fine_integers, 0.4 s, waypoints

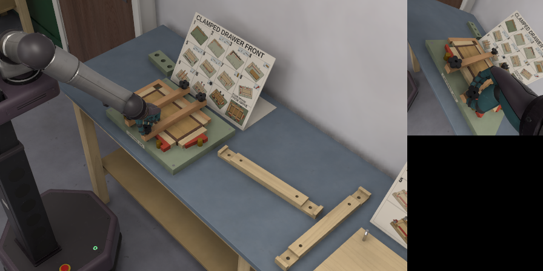R 316 -330 99, 0 0 -100, 87 50 0, 31, tips 16 21 124, 23 66 125, 6 69 125, -10 41 57, -22 41 52. Base. Camera -448 -1492 1440, 47 53 -71, 74 -67 0
31570,-32974,9856,15746,27139,1,3113,1614,2097,12416,2310,6561,12539,557,6860,12524,-974,4129,5689,-2156,4093,5164,0,0,0

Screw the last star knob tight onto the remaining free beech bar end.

31540,-33108,9908,20723,23575,19,1481,1554,4986,11512,2214,5123,12027,592,5263,11825,-1071,4256,5557,-2156,4193,5064,15,-23,6
